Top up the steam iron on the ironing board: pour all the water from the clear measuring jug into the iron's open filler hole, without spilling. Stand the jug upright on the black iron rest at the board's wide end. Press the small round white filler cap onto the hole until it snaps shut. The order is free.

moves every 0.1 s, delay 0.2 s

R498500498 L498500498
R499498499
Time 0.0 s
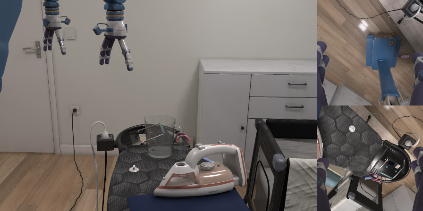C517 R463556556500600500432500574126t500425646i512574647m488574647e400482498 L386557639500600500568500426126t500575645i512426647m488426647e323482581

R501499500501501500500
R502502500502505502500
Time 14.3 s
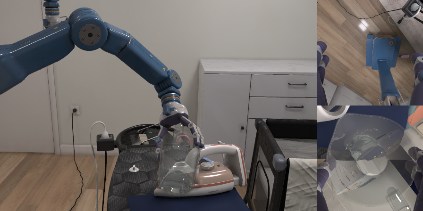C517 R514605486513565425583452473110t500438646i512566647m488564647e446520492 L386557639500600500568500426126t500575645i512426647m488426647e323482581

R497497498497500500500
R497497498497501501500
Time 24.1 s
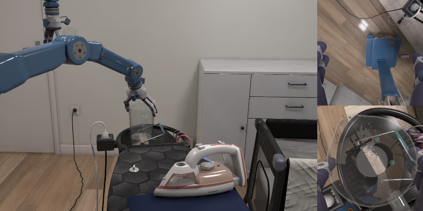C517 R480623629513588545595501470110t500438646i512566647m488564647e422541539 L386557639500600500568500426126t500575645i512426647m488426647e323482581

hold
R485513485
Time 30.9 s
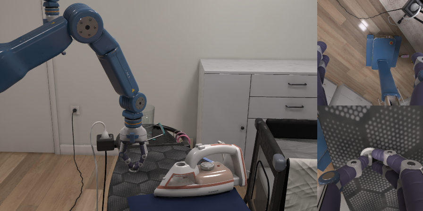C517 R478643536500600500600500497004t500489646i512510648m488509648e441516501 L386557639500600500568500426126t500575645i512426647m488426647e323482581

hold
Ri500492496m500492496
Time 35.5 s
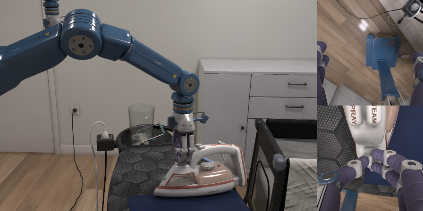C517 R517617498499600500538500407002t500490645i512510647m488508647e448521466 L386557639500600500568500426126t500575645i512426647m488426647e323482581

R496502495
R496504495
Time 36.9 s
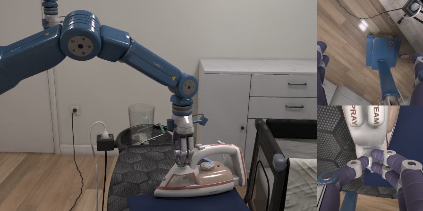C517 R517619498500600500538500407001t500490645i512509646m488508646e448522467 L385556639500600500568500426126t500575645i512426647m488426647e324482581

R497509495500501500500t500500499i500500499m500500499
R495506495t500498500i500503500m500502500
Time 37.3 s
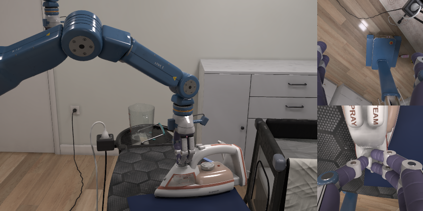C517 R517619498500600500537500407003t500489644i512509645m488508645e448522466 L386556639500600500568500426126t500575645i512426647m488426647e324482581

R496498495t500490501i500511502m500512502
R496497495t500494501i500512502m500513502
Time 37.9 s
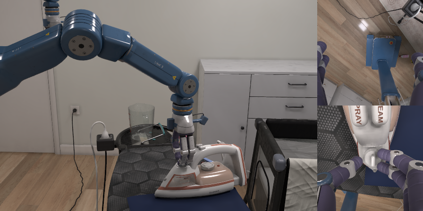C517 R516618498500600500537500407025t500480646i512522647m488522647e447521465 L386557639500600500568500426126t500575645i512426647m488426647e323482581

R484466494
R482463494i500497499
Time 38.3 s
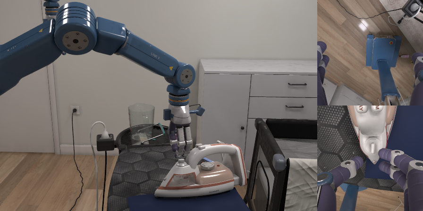C517 R513607498500600500538500407022t500480646i512520647m488520647e442514458 L386557639500600500568500426126t500575645i512426647m488426647e324482581

R493488494
hold
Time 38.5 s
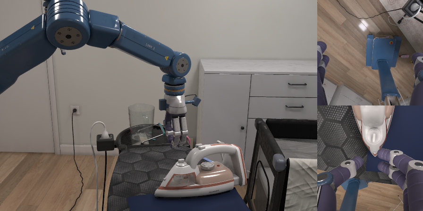C517 R510602497500600500538500407022t500480646i512519647m488519647e441513456 L386556639500600500568500426126t500575645i512426647m488426647e324482581

R496498496
hold
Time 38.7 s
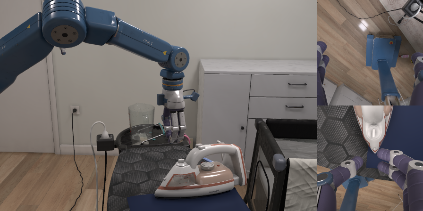C517 R509599497500600500538500407022t500480646i512519646m488519647e440512455 L386556639500600500568500426126t500575645i512426647m488426647e324482581

hold
hold
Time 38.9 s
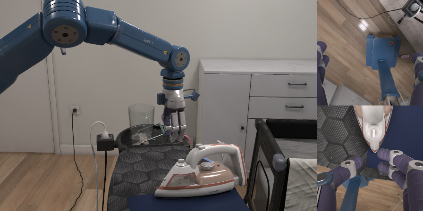C517 R510599497500600500538500407022t500480646i512519646m488519647e440512455 L386557639500600500568500426126t500575645i512426647m488426647e324482581

hold
hold
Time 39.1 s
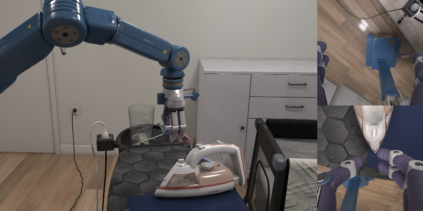C517 R509599497500600500538500407022t500480646i512519646m488519647e440512455 L386557639500600500568500426126t500575645i512426647m488426647e323482581

hold
hold
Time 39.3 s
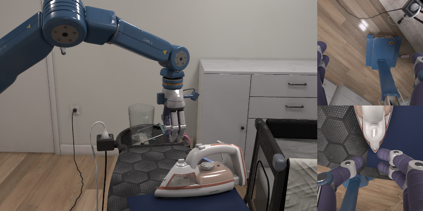C517 R509599497500600500538500407022t500480646i512519646m488519647e440512455 L386557639500600500568500426126t500575645i512426647m488426647e323482581

hold
hold
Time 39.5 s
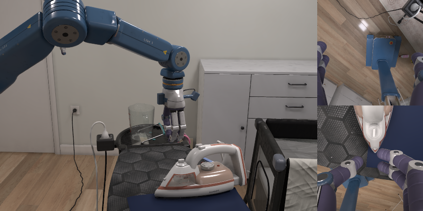C517 R509599497500600500538500407022t500480646i512519646m488519647e440512455 L386557639500600500568500426126t500575645i512426647m488426647e323482581

hold
hold
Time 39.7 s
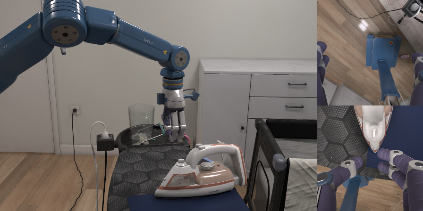C517 R509599497500600500538500407022t500480646i512519646m488519647e440512455 L386557639500600500568500426126t500575645i512426647m488426647e323482581

hold
hold
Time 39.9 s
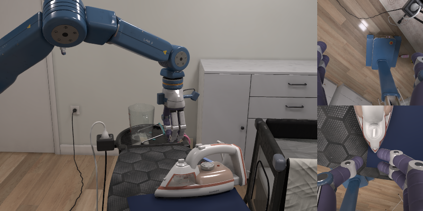C517 R509599497500600500538500407022t500480646i512519646m488519647e440512455 L386557639500600500568500426126t500575645i512426647m488426647e323482581

hold
hold
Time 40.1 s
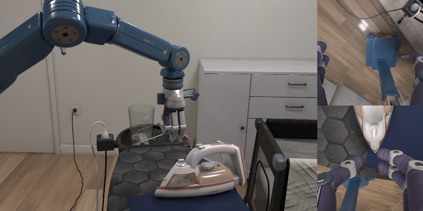C517 R509599497500600500538500407022t500480646i512519646m488519647e440512455 L386557639500600500568500426126t500575645i512426647m488426647e323482581

hold
hold
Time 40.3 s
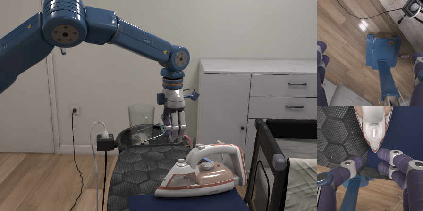C517 R509599497500600500538500407022t500480646i512519646m488519647e440512455 L386557639500600500568500426126t500575645i512426647m488426647e323482581

done
